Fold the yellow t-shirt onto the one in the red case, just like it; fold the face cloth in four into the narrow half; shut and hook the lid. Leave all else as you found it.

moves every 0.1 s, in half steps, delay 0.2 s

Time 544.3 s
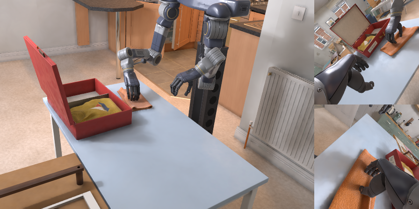C529 R480690618501600499541499409045t515517624i521577626m504576625r488577622l472579609e504661703 L539657570485599498598515515046t515484625i521423626m504423625r488423621l473421609e580664624

Rm500501501
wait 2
Rt500505500i500494499m500495500r500495500l500494500
hold
Ri500494500m500495500r500495500
R501502503t500504500i500496500m500495500r500494500l500495500
Rt500504500i500496500m500495500r500494500l500495500
R501504503t500505500i500495500m500495500r500494500l500495500
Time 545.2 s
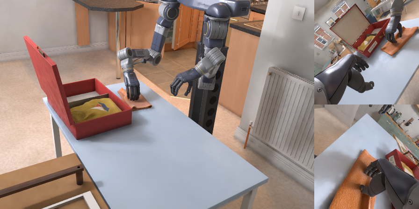C529 R480690618501600499541499409035t515520624i521571625m504570625r488570622l472572609e504661703 L539657570485599498598515515046t515484625i521423626m504423625r488423621l473421609e580664624

Rt500505500i500495500m500495500r500494500l500495500
Rt500505500i500495500m500495500r500494500l500495500
Rt500506500i500495500m500495500r500494500l500495500
Rt500506500i500495500m500495500r500494500l500495500
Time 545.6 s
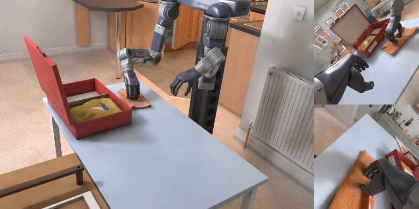C529 R480690618501600499541499409027t515523625i521566625m504565625r488563622l472566609e504661703 L539657570485599497598515515046t515484625i521423626m504423625r488423621l473421609e580664624

Rt500507500i500495500m500495500r500494500l500495500
Rt500507500i500494500m500495500r500494499l500495500
Rt500508499i500494500m500495500r500494499l500495500
Rt500508499i500493499m500495500r500494500l500495500
